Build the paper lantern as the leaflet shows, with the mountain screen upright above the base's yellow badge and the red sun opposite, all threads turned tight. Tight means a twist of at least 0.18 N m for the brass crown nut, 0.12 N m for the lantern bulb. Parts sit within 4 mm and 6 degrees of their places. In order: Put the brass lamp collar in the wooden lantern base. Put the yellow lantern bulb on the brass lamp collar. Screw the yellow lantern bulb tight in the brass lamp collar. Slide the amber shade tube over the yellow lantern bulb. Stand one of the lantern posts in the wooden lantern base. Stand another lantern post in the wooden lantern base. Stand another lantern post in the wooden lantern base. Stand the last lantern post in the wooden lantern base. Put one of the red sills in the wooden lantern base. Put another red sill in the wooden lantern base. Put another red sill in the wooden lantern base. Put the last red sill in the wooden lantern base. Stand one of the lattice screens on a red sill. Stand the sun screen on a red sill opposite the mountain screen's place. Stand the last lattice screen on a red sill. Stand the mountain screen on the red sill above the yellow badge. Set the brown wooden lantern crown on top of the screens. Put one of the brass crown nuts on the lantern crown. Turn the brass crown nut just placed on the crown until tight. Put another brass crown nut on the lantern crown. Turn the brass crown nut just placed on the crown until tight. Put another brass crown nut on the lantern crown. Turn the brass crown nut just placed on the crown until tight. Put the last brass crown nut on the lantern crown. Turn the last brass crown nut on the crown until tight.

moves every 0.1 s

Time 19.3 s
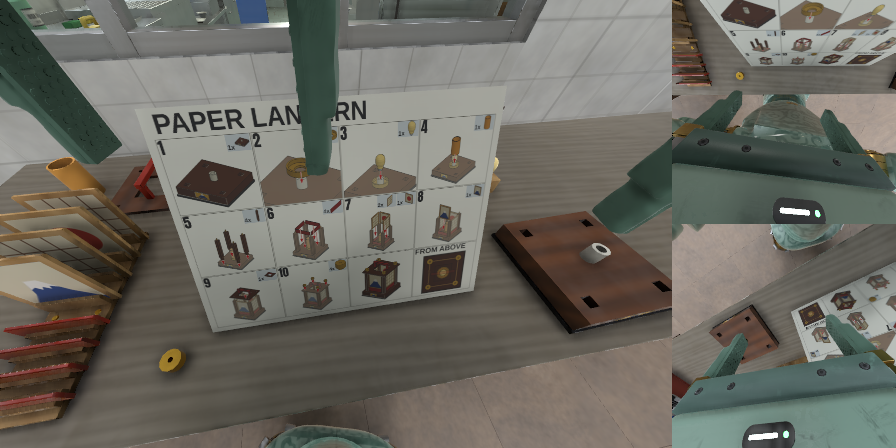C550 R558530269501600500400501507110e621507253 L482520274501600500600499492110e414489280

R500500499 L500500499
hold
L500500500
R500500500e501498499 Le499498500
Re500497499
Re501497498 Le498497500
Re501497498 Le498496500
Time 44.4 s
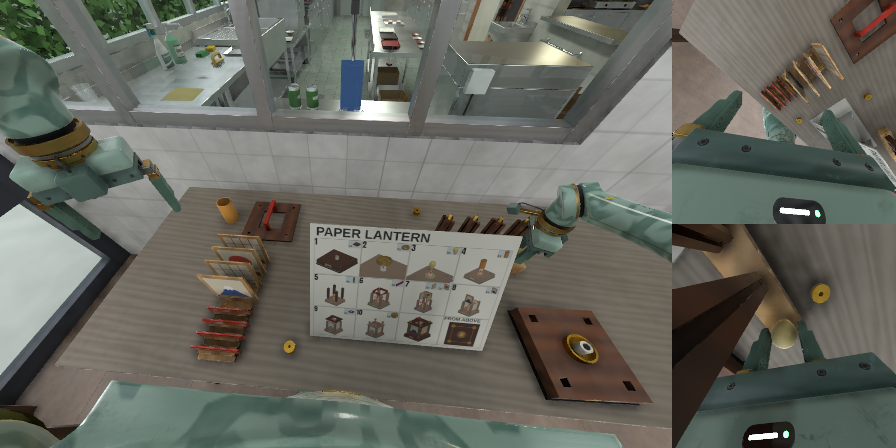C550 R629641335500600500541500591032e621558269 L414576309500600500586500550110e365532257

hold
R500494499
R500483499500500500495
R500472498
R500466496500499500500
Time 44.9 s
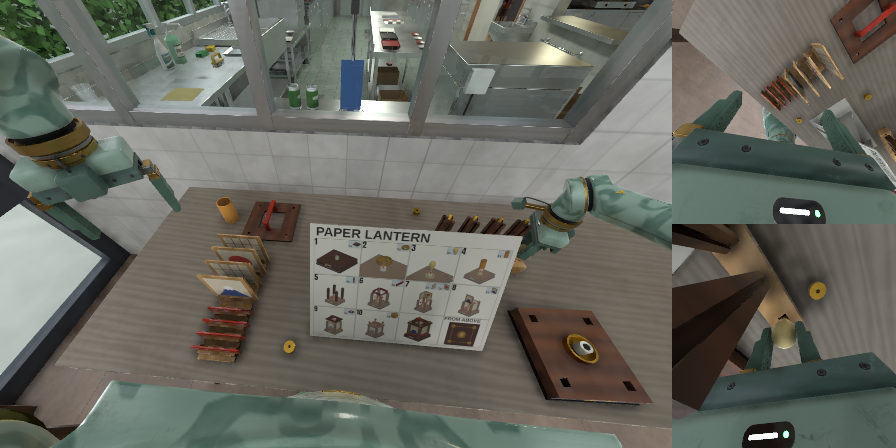C550 R629635335500600500541500591032e623555267 L414576309500600500586500550110e365532257

R501469488500496500500
R502479475499491500500
R504487463499487500500
R505492455500485501500
R506494451500483501500
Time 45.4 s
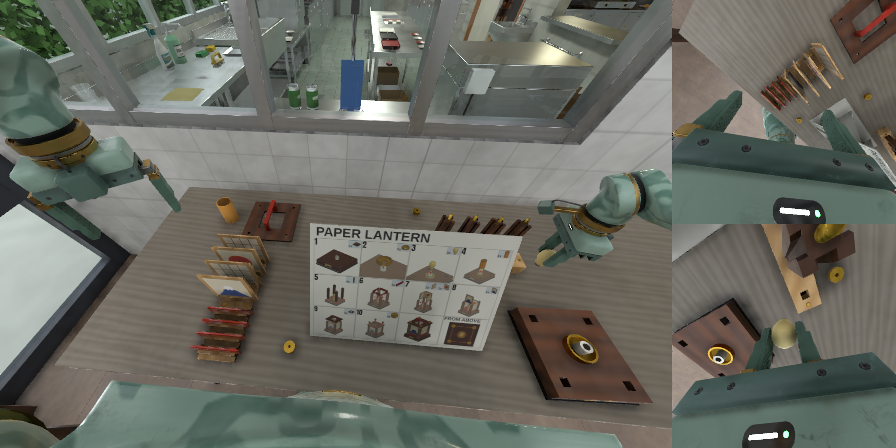C550 R630624320501600501524499597032e633547250 L414576309500600500586500550110e365532257

R506495450499482500500
R505495449499482500500
R505495449499483501500
R506495449499483501500
R506495449499482500500
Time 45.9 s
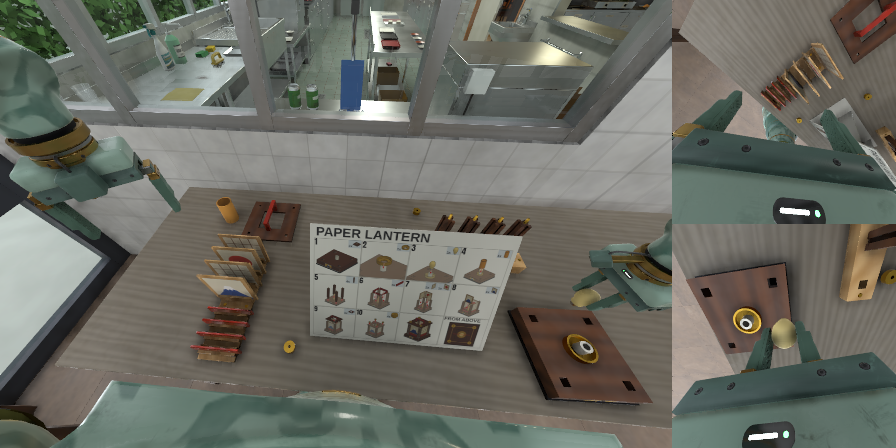C550 R634621293500600501491499600032e638543224 L414576309500600500586500550110e365532257

R505499454499484500500
R504504464499487500500
R503510476499491500500
R502516488
R501516495500499500500
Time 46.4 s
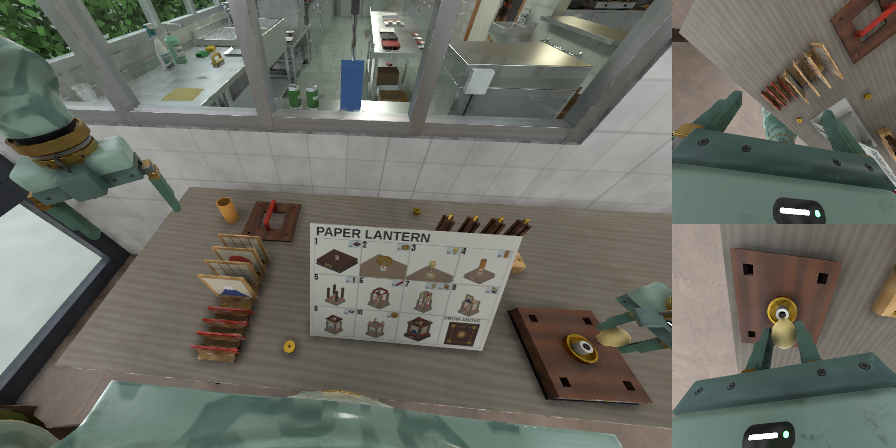C550 R636625276500600500471500596032e637540210 L414576309500600500586500550110e365532257

R500511499
R500506499
R500503499
hold
R500500500
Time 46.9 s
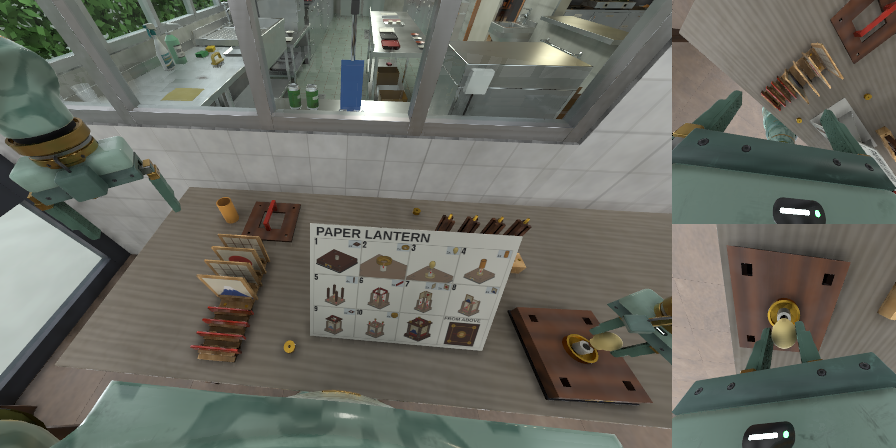C550 R636629276500600500471500596032e637540211 L414576309500600500586500550110e365532257

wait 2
R500500500
R501502500
R501504500
R500504500
R500504500
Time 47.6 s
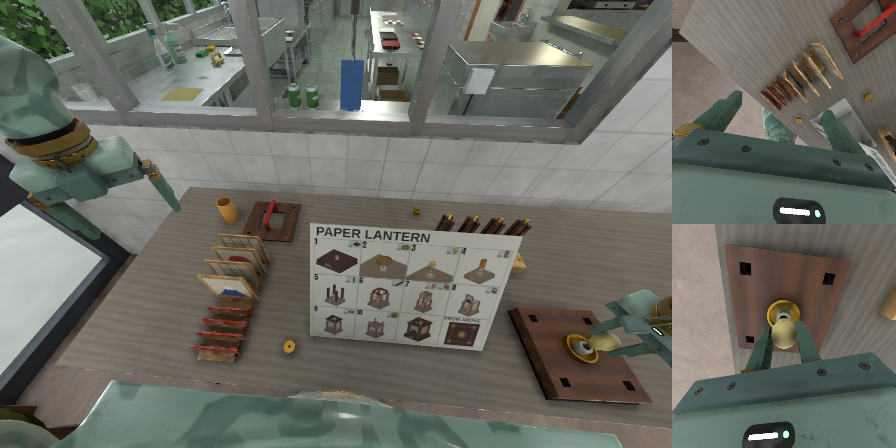C550 R636630276500600500471500596032e637540212 L414576309500600500586500550110e365532257

R500505500
R500505499
R500505499
R500505500
R500505500
